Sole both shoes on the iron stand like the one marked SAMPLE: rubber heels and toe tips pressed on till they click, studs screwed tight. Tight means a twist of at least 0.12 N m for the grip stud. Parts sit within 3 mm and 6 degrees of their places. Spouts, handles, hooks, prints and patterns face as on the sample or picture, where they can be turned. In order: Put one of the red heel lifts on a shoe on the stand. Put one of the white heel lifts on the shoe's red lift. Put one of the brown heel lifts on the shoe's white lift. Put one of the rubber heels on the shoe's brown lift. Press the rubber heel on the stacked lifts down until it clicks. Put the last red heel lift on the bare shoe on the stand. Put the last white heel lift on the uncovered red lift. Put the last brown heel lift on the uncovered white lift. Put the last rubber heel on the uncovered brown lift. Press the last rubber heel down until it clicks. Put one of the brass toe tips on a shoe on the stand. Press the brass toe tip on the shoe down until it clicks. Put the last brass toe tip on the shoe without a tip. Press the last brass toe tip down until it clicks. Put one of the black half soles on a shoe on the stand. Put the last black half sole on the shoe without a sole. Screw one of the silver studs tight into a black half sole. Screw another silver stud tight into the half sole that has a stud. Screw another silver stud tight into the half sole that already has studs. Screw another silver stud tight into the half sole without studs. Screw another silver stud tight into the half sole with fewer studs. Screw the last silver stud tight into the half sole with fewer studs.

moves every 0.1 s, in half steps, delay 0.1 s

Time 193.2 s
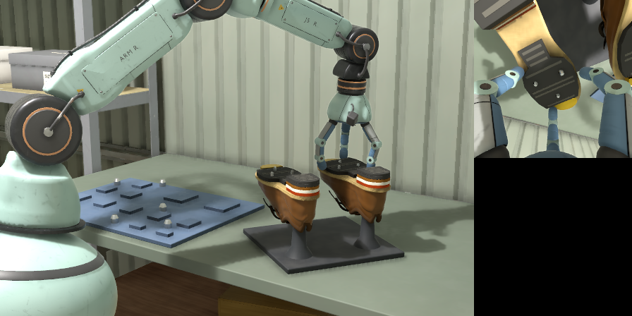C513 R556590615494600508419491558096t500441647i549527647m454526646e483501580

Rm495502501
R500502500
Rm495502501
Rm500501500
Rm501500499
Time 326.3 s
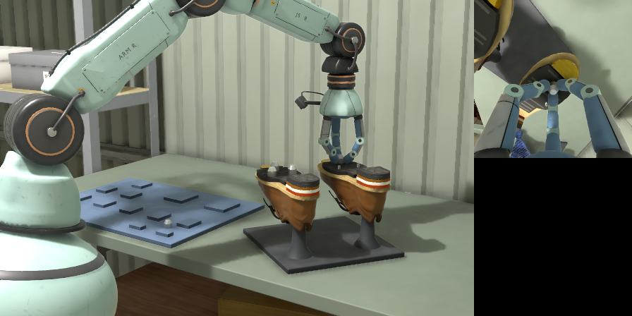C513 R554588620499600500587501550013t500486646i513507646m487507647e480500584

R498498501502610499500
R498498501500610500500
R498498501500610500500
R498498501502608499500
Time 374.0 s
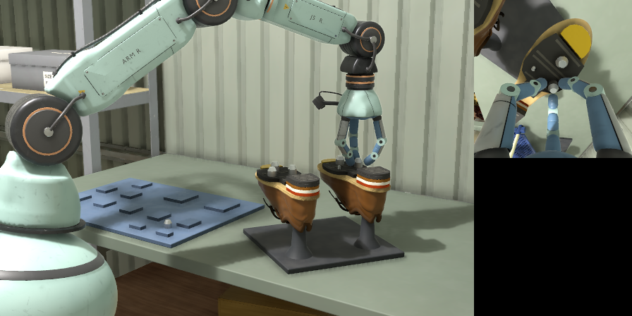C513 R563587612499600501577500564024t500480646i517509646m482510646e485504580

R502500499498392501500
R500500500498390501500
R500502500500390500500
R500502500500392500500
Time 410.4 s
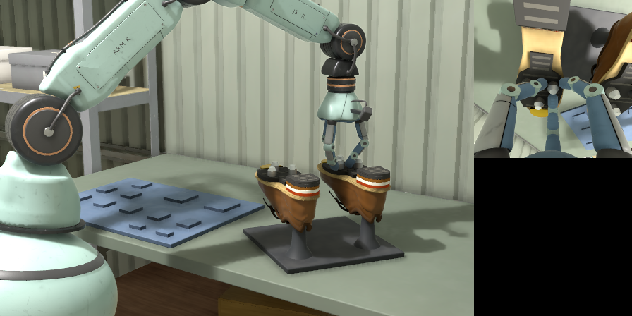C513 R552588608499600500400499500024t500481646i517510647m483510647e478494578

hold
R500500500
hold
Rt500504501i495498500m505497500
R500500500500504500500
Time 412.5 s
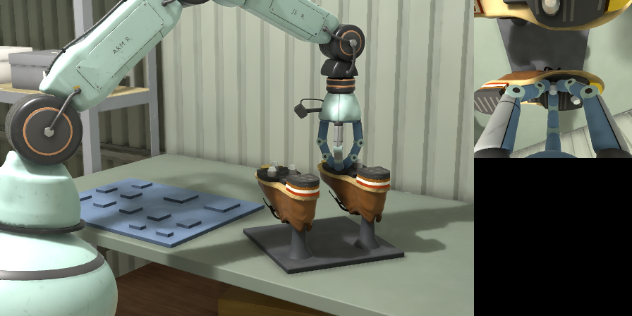C513 R552589608499600500532500595012t500486646i512508646m488508647e478494578

R499500498500608500500
R497498499500608500500
R497498499500608500500
R499500498500608500500
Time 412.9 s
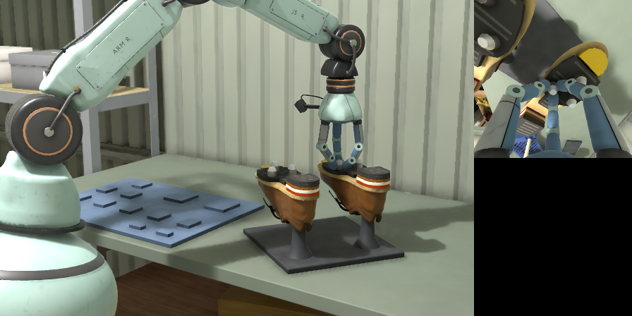C513 R552589608499600500591501541012t500486646i512508646m488508647e478494579

R498500501500610500500
R498500501500608500500
R498500501500608500500
R498500501500608500500
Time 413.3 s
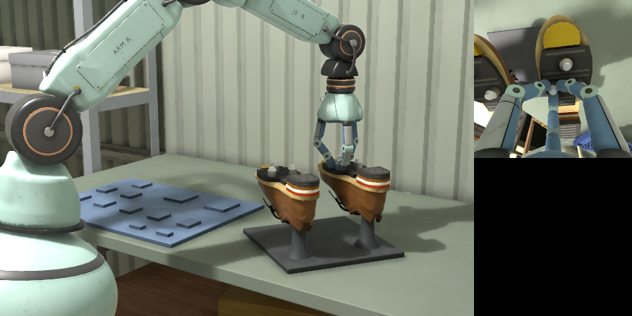C513 R552589608499600500592501461012t500486646i512508646m488508647e478494579

R500500500502608499500
R500500500502608499500
R498500501500608500500
R500500500500608500500
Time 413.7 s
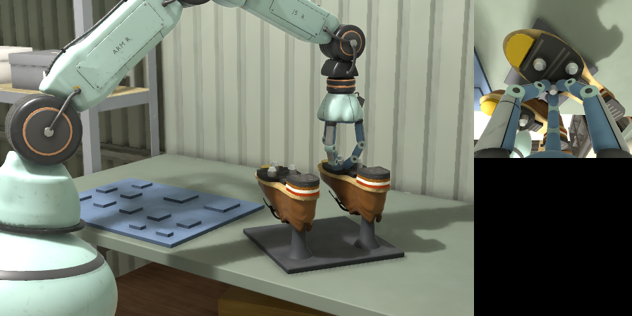C513 R552589608499600501534501406012t500486647i512508646m488508647e478494578

R500500500499608498500
R500500500499610498500
R500500500500606500500
R500500500500590500500t500512493i485490491m514488490
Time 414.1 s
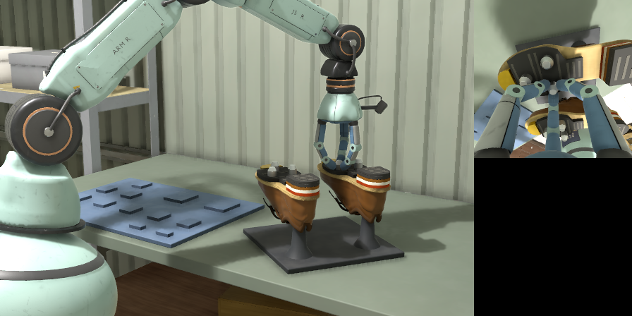C513 R552589608499600500453500412012t500486647i512507646m488508647e478494579

R500500500500574500500t500511494i487491492m513489491
R500500500500542500500t500509495i490493494m509491493
Rt500509496m509491494
R502500499500502500500
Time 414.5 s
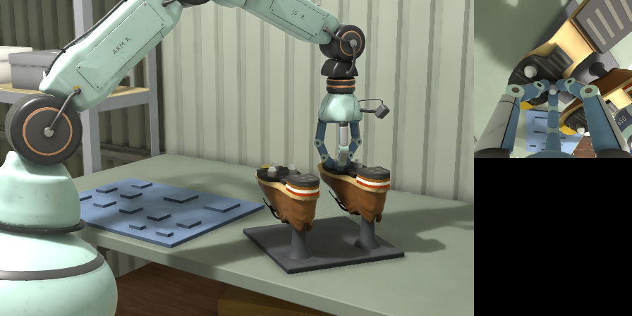C513 R552589608499600500415499447012t500485646i512507646m488507646e478494579

hold
hold
R501500502500496500500t500508496i492495495m508493495
R501498502500488500500t500503499i497498499m503498499
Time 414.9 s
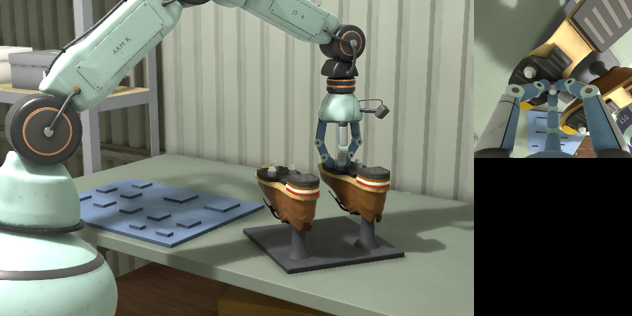C513 R552589608499600500414499448013t500485646i512507646m487507646e478494578

R500498500500472500500t500499500i501500500m499501500
R500498500500452500500t500497500i503501500m497502500
R500498500500428500500t500496500i504501500m497502500
R500498500500408500500
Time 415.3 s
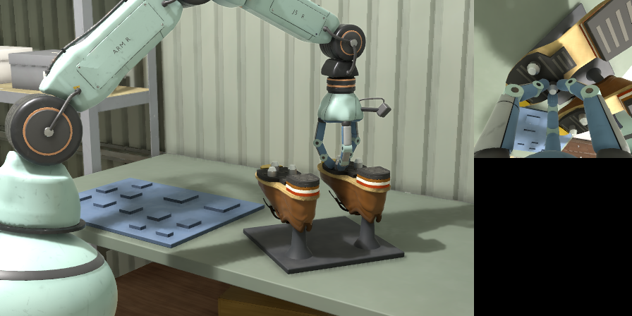C513 R552589608499600500428499431017t500483647i513509647m486508647e478494578

R500498500500398500500t500498500i502501500m498501500
R498498501500398500500
R498498501500396500500i501501500m499501500
R500500500500394500500
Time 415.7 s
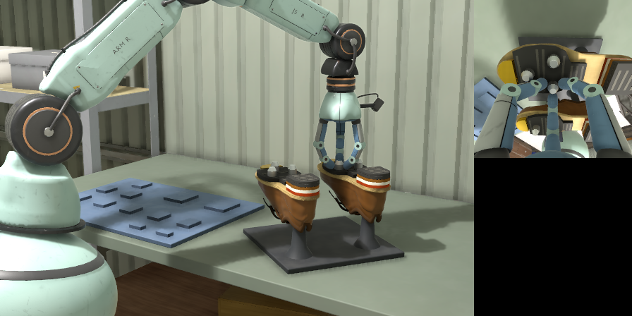C513 R552588608499600500493500400022t500481647i516510646m483509647e478494579

R500502500500394500500
R500502500500396500500
R500500500500398500500
R499502498500396500500
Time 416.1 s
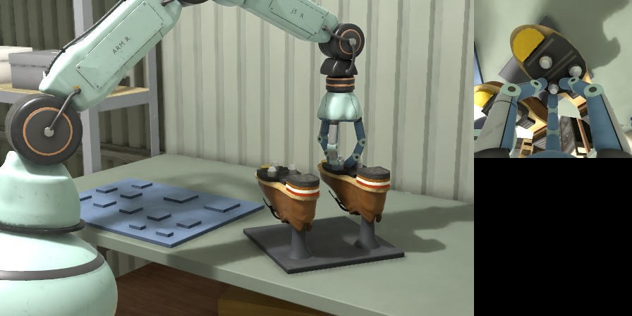C513 R552588609500600500566500425023t500481647i517510647m483510647e477494579

R499502498498398501500
R500502500498398501500
R500502500501410502500
R500500500501432502500
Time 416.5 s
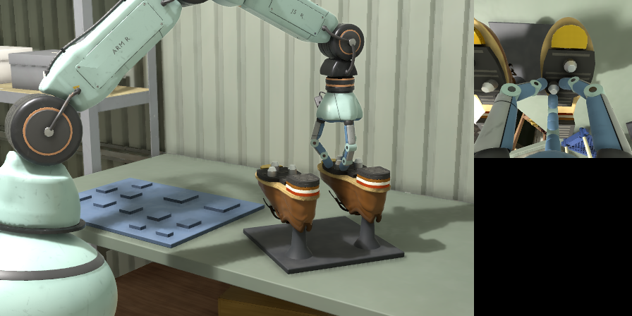C513 R552589608500600500600500494023t500481647i517510647m483510647e477494579

R502500499500460500500
hold
hold
hold
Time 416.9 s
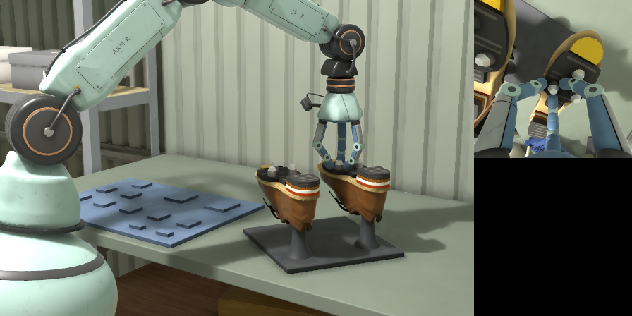C513 R552589608499600500596501527023t500481647i517510646m483510647e478494578

R498500501500504500500t500505500i496497500m505497500
R498500501500508500500
R500502500500510500500t500505500i496497500m505497500
R500502500500514500500t500505500i496497500m501499500
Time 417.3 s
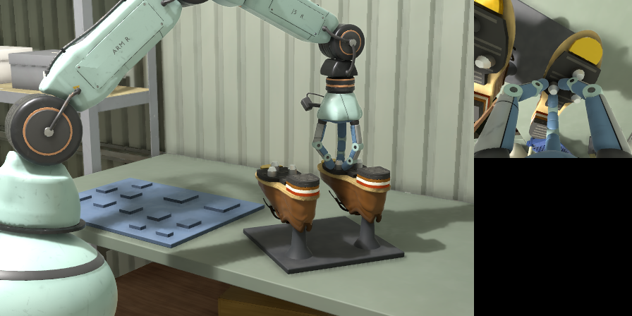C513 R552589608499600500597501524017t500484647i515509647m485508647e477494578

R500500500500528500500t500502499i497498499m504498498
R500502500500546500500t500507496i490495494m510494494
R500502500500570500500t500511494i485492491m516490491
R500500500500592500500t500509495i488494493m512492493
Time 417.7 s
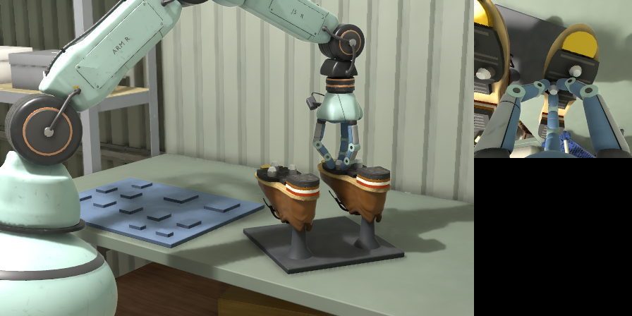C513 R552589608499600500600501502014t500486647i514507647m487508647e478494578

R500500500500600500500i487494493m513491493
R500500500500600500500t500510495i485494492m514491492
R500500500500602500500t500512494i483493490m516490490
R500500500500600500500m515490491
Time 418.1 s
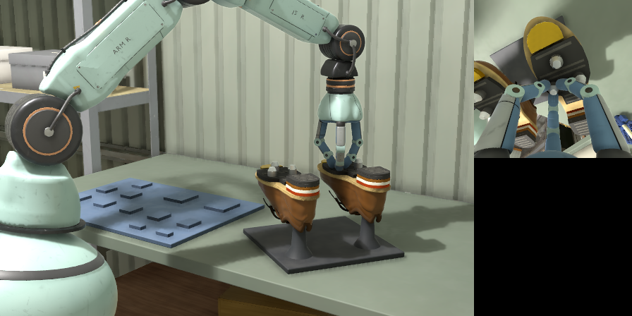C513 R552589609499600500576501435012t500486646i513506646m488508646e478494579

R500500500500602500500i483494491m515489491
R500500500500602500500
R500500500499604498500
R502500499499602498500t500510495i483499492m510488493
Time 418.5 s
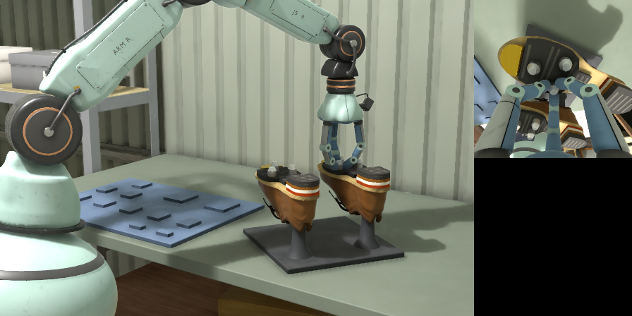C513 R552589609499600500510500400012t500487646i514504646m489509646e478495579

R502500499500592500500t500511494i480500491m510486492
R502500499500580500500t500512494i479500490m510484491
R502500499500570500500i478501490
R501500497500560500500m509483491
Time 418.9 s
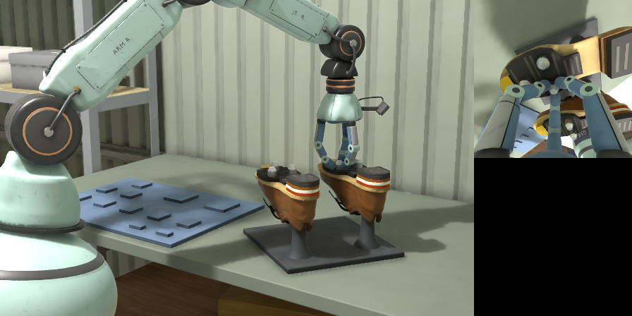C513 R552589609499600500444499417013t500487646i515503646m491510646e478495579

R501500497500550500500
R499500498499542498500i478504491m509481491
R499500498499524498500t501511494i478506491m508479491
R499500498500508500500
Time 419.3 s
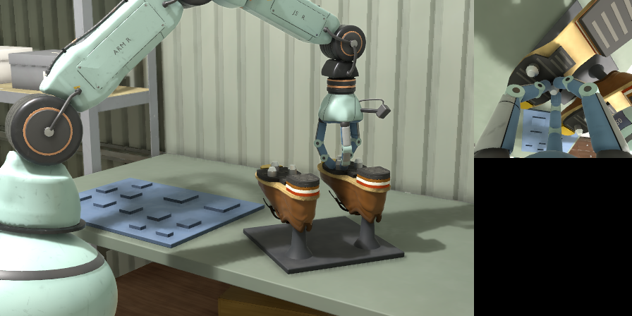C513 R552589609499600500416499445012t500487646i514501645m492512646e478495579

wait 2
Rt501506497i489501496m505490496
Rt500501500i499500500m501500500
Rt500498500i502501500m498501500
Rt500496500i503503500m496502500
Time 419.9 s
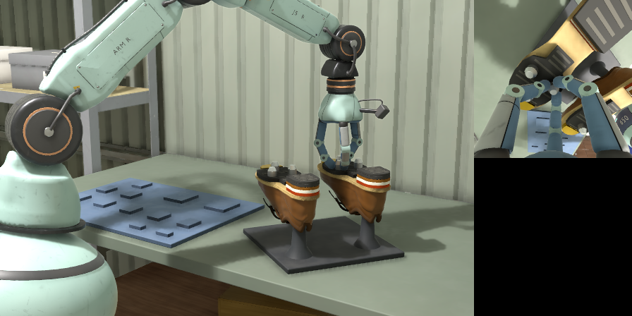C513 R552589609499600500415500448014t500486646i516500646m492513646e478495579

Rt500491500i506508500m490502500
Rt500490500i507509500m488502500
Rt500490501i504508501m491500501
Rt500493501i501505501m495498501
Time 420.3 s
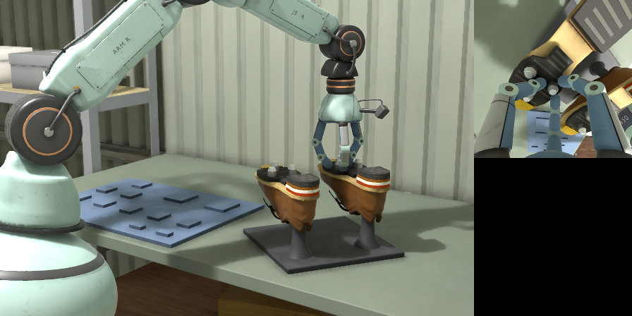C513 R552589608499600500415499448029t500477646i521507646m482514646e478494579

R500492500t500496501i499503501
R500480500t500503499i495500499m503496499
R499466498t500510497i489495496m510494496
R496456498t500515494i484492492m515491492
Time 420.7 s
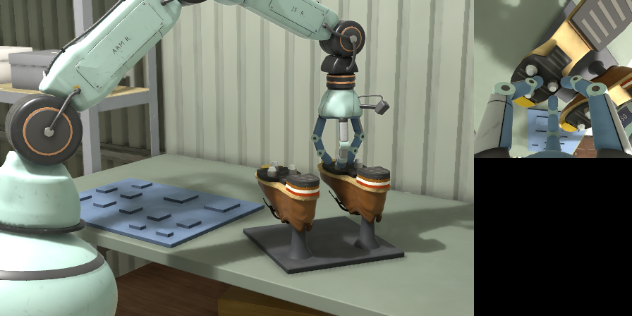C513 R552586608499600500415499448031t500475646i519511646m481511646e477494578

R494452497t500499501i503502501m497502501
R491454496
R488460495
R484462493
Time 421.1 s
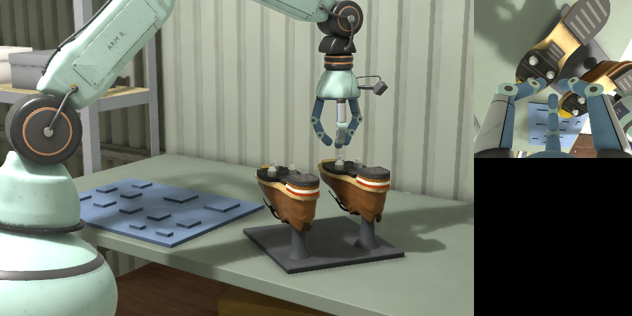C513 R551576608499600500415500448026t500477646i518510645m482510645e474490577

R481464490m498501501
R478466490
R472470488
R469474486
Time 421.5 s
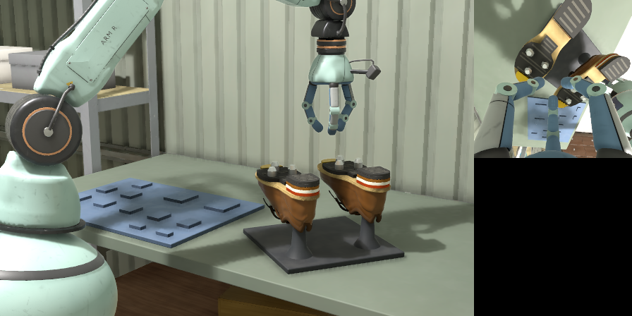C513 R546568605499600500415500448032t500476646i520512646m480512647e469485575

R466474485
R462476483
R454480480
R447482475
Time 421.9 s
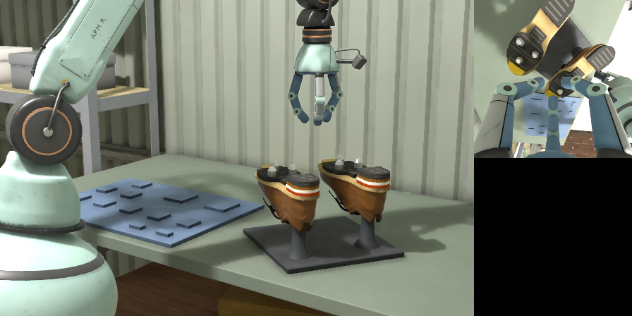C513 R538563602500600500415500448032t500476646i520512646m479512647e461479572

R435480471
R425478467
R431480468
R447484475
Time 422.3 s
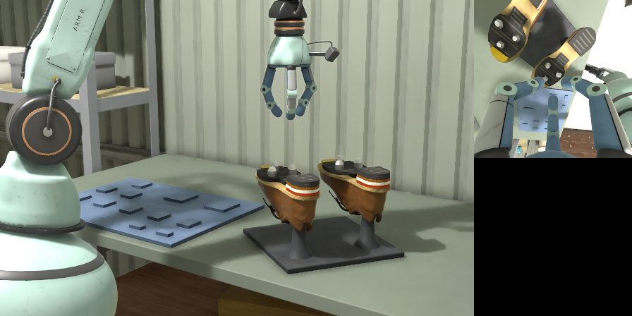C513 R523559595500600501415500448032t500476646i520512646m479512647e447471567

R465490483
R481494490
R491498496
hold
